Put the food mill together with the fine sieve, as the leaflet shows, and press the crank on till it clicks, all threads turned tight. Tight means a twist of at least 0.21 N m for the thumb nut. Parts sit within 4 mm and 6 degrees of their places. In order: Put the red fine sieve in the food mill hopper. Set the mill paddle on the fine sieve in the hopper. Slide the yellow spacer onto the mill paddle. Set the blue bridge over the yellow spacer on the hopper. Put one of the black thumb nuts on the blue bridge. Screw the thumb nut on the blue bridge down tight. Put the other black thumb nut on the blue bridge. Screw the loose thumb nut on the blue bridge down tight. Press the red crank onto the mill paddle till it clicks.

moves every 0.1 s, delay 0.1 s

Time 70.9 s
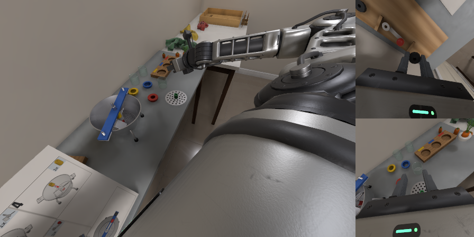C553 R494584389449558563578500563040e586531327 L353595211500600500508500400027e396531154 E454552

L532460536500483500500
L534465539500482500500e492488518
L536470542500481499500
L538478544500480499500
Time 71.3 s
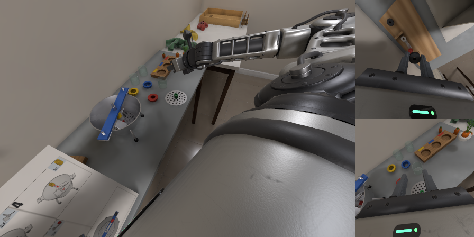C553 R494584389449558563578500563040e586531327 L368579228500600500533500406027e393527158 E454552

L539485545500479500500
L540491545500478500500
L542494547500478500500e491491542
L542498548500478500500e494489547
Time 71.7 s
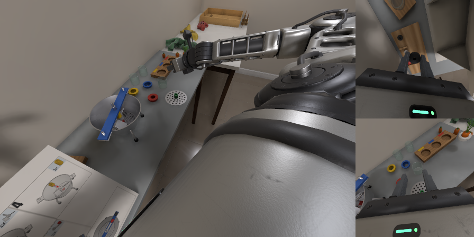C553 R494584389449558563578500563040e586531327 L388573250500600499564500423027e388523178 E454552

L542500548501478500500e497492548
L541502546501478499500e501495550
L540504546500478499500e505494553
L540506546500478500500
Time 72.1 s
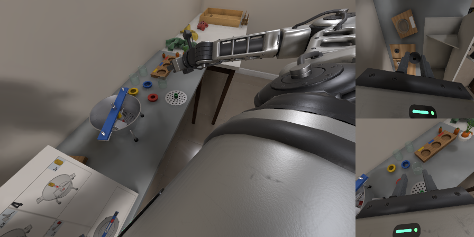C553 R494584389449558563578500563040e586531327 L406573271501600499585499448027e388519201 E454552

L541506547501478501500
L541507547501478500500
L541507547501478500500
L540508545500479500500
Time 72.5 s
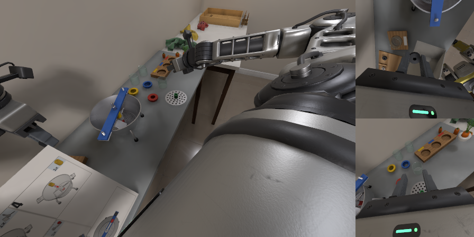C553 R494584389449558563578500563040e586531327 L422576289500600500597499474027e393519219 E454552

L537510542500480500500
L527516531501485500500
L516521518501491500500
L506520508
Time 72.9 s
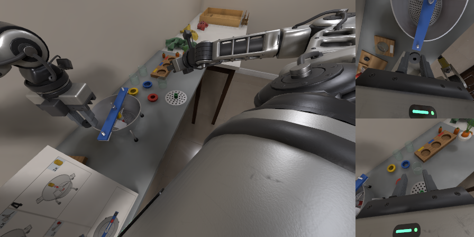C553 R494584389449558563578500563040e586531327 L436583305500600500600500501027e405522240 E454552

L501515502
L500512500
L499509500
L500505500
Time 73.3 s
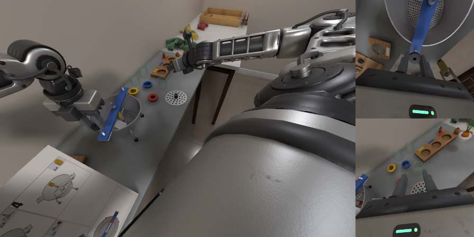C553 R494584389448558563578500563040e586531327 L437588306501600500600499501027e406525241 E454552

hold
hold
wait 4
L501504499
L501508499
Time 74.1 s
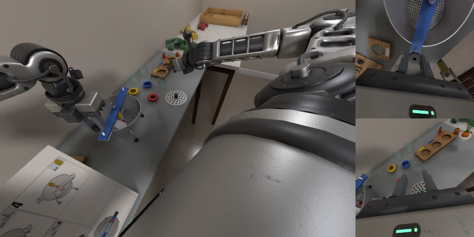C553 R494584389449558563578500563040e586531327 L437589306501600500600499501027e406525241 E454552

L501509499
L501508500
L501508500
L500509500
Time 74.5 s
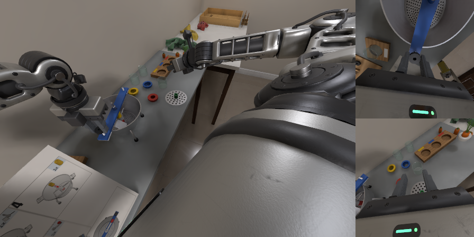C553 R494584389449558563578500563040e586531327 L437593305501600500600499501027e406528241 E454552

L500509500
L500508500
hold
hold
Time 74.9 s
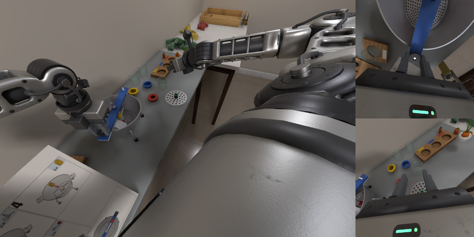C553 R494584389449558563578500563040e586531327 L437596305500600500600500501027e406529241 E454552

hold
L499500500500499500500
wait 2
L500500500500521500500
L500500500500545500500
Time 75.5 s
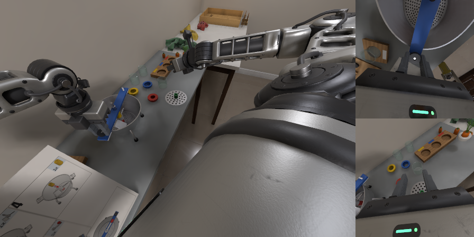C553 R494584389448558563578500563040e586531327 L437596305501600500600499497027e406529241 E454552

L500501500500554500500
L500501500500555500500
L499501500500555500500
L499501500500555500500
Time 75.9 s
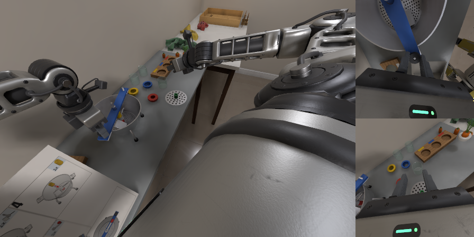C553 R494584389448558563578500563040e586531327 L437596305500600500567500426027e406530241 E454552

L499501500500555500500
L499501500500555500500
L499501500500555500500
L499501500500555500500
